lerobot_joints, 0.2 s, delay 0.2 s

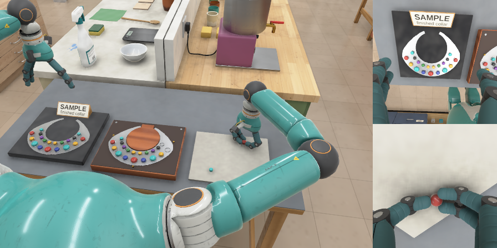R joints 95 85 -65 94 95 -87 -20, 536 -371 8, 0 1 -100, 62 79 1, 8, tips 0 -14 130, 12 12 131, -12 12 131. L joints 142 84 -88 92 -65 105 -50, 500 304 231, 0 0 -100, 0 -100 0, 126, tips 0 75 145, 12 -74 147, -12 -74 147. Torso joints 372. Base. Camera -206 -265 757, 73 11 -67, 15 -99 0
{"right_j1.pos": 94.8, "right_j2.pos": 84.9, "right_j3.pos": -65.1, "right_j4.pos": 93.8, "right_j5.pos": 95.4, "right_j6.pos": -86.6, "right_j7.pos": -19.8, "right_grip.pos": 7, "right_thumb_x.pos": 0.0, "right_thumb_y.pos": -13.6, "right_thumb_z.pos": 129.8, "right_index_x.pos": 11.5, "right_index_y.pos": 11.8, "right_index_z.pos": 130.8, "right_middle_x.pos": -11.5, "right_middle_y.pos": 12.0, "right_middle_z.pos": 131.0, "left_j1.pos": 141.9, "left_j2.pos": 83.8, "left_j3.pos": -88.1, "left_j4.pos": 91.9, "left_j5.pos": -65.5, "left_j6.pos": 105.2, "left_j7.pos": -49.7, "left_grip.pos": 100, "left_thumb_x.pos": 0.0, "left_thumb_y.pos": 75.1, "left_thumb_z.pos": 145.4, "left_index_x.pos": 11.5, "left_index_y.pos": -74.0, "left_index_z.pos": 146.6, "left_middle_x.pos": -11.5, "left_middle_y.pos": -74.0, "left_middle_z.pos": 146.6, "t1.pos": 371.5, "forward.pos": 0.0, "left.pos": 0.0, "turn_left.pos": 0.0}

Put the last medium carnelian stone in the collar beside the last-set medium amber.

{"right_j1.pos": 95.6, "right_j2.pos": 85.3, "right_j3.pos": -64.5, "right_j4.pos": 93.9, "right_j5.pos": 95.9, "right_j6.pos": -87.9, "right_j7.pos": -19.7, "right_grip.pos": 5, "right_thumb_x.pos": 0.0, "right_thumb_y.pos": -13.1, "right_thumb_z.pos": 128.6, "right_index_x.pos": 11.5, "right_index_y.pos": 10.6, "right_index_z.pos": 130.0, "right_middle_x.pos": -11.5, "right_middle_y.pos": 11.3, "right_middle_z.pos": 129.8, "left_j1.pos": 141.9, "left_j2.pos": 83.8, "left_j3.pos": -88.1, "left_j4.pos": 91.9, "left_j5.pos": -65.5, "left_j6.pos": 105.2, "left_j7.pos": -49.7, "left_grip.pos": 100, "left_thumb_x.pos": 0.0, "left_thumb_y.pos": 75.1, "left_thumb_z.pos": 145.4, "left_index_x.pos": 11.5, "left_index_y.pos": -74.0, "left_index_z.pos": 146.6, "left_middle_x.pos": -11.5, "left_middle_y.pos": -74.0, "left_middle_z.pos": 146.6, "t1.pos": 371.5, "forward.pos": 0.1, "left.pos": 0.1, "turn_left.pos": 0.0}
